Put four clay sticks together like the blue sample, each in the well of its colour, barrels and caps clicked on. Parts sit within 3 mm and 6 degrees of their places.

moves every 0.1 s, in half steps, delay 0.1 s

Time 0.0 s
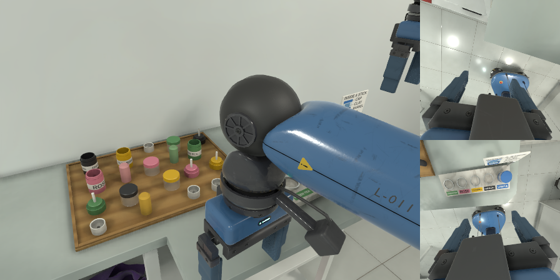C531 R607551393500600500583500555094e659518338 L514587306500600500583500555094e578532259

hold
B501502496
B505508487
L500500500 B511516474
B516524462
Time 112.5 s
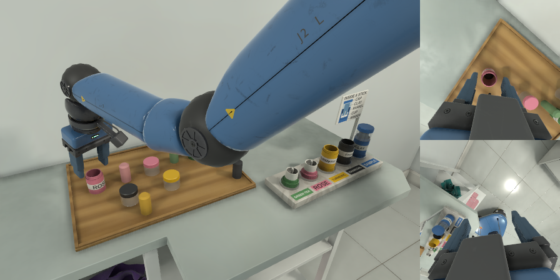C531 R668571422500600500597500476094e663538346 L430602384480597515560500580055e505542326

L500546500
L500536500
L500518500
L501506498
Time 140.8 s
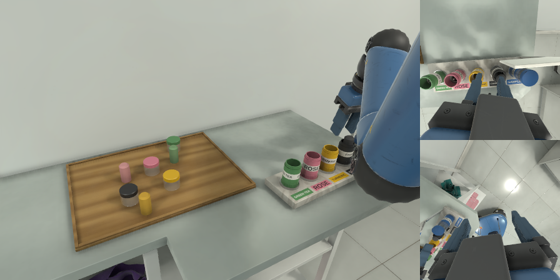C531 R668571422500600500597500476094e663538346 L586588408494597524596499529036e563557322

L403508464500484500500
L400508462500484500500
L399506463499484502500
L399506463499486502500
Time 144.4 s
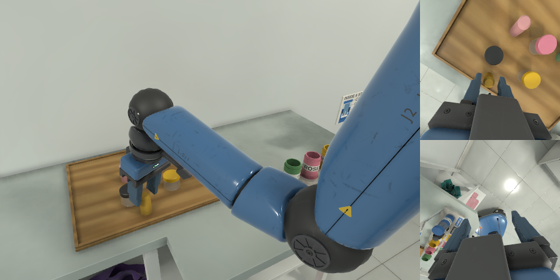C531 R668571422500600500597500476094e663538346 L465607364480597515560500580039e537561303

hold
L500500500500500500484
hold
hold
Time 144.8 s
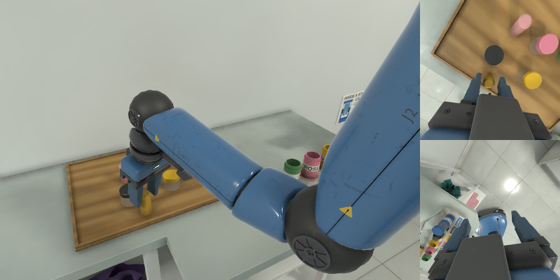C531 R668571422500600500597500476094e663538346 L466607364480597515560500580036e537561303

hold
hold
hold
L500488500
L500474500
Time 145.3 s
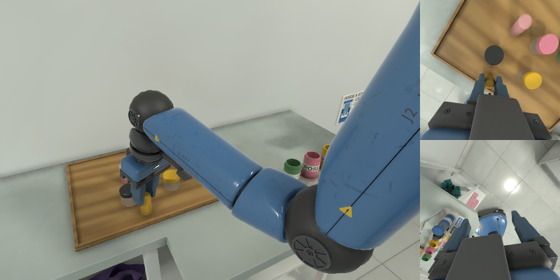C531 R668571422500600500597500476094e663538346 L466607364480597515560500580025e537561303

L504456500
L514442504500504500500
L535440511498510499500
L558448520498516499500
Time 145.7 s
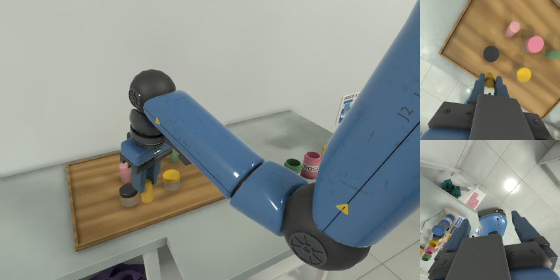C531 R668571422500600500597500476094e663538346 L468597365480597515561500579025e536561304

L577464527500524500500
L590480532500528500500
L601488534501530498500
L604488536501530498500
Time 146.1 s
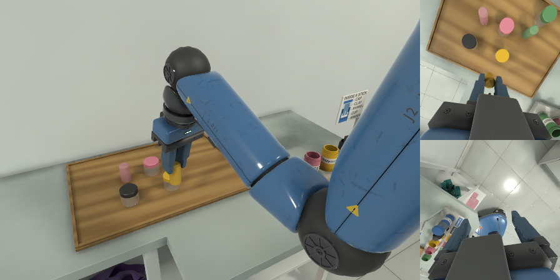C531 R668571422500600500597500476094e663538346 L488589372484597519577500564025e542562302

L604488536500532500500
L604488536500532500500
L605490534499532497500
L604488536501532498500
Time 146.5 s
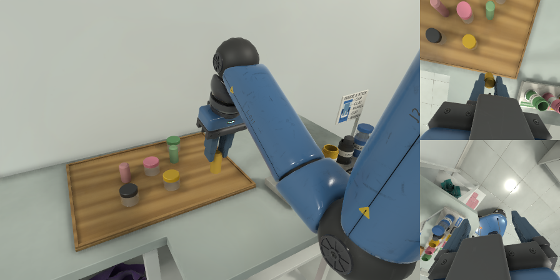C531 R668571422500600500597500476094e663538346 L509587379488597522588501547025e546563300

L604488536501532498500
L606488537501530498500
L606488537500530500500
L606488537500532500500
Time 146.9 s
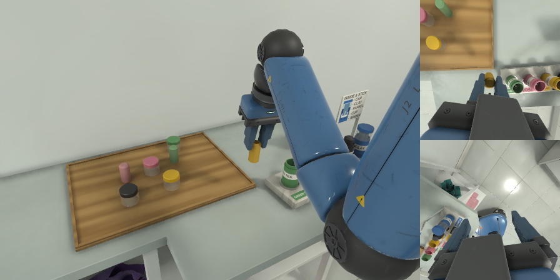C531 R668571422500600500597500476094e663538346 L532585387493597524597500525025e549563301

L606488537499532497500
L606488537499532497500
L606488537501532498500
L604488536501532498500
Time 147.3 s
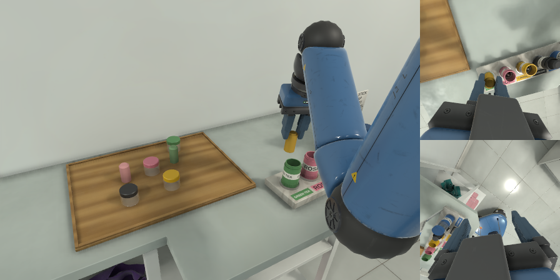C531 R668571422500600500597500476094e663538346 L558582395500597524600500498025e552561310

L602488535501530498500
L597490532501528498500
L582498527500524500500
L562506520500520500500
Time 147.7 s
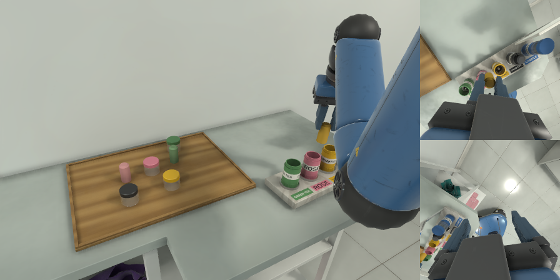C531 R668571422500600500597500476094e663538346 L577580401505597524598500479025e557559317

L537516512501512498500
L515524506
L503520499
L501510498
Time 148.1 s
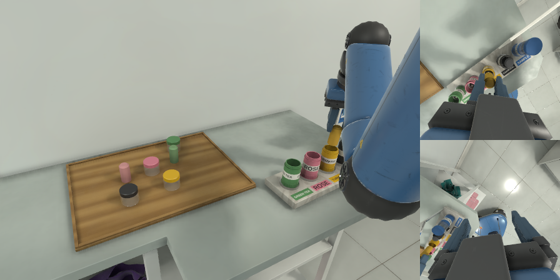C531 R668571422500600500597500476094e663538346 L584584404507597524596500472025e559558319

hold
L500500500
hold
hold
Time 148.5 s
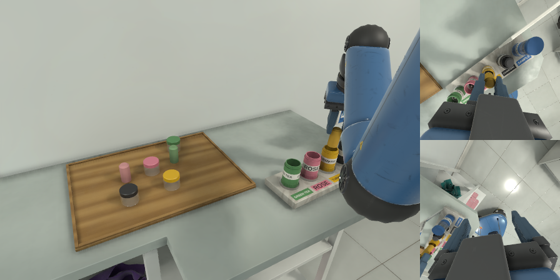C531 R668571422500600500597500476094e663538346 L584585404507597524596500472025e559558319

L498504499499500497500
L497512498500500496500
L498516499
L498518499
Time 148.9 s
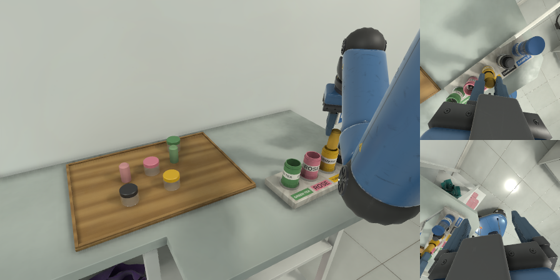C531 R668571422500600500597500476094e663538346 L584587404509597524596498472025e558559317

L500518500
L500518500
L500518500
L500520500
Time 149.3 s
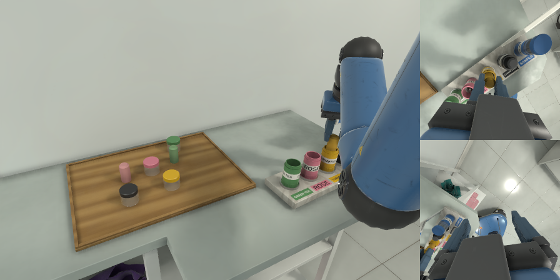C531 R668571422500600500597500476094e663538346 L584591404509597524596498472025e558559316

L498520499
L498518499
L500514500
L500508500
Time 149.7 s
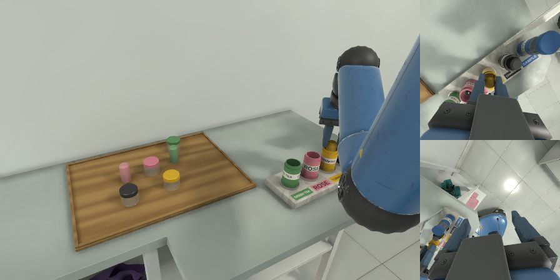C531 R668571422500600500597500476094e663538346 L583595404509597524596498472025e558560315

hold
hold
L500502500498500499511
hold
hold
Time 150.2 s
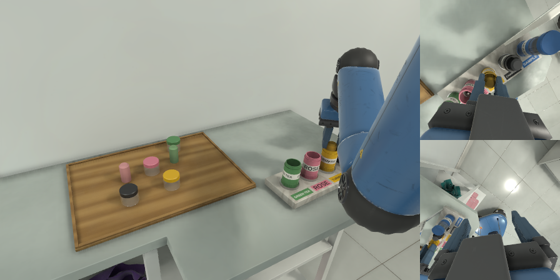C531 R668571422500600500597500476094e663538346 L583596404509597524596498472025e558560315

hold
hold
hold
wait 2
L501488498
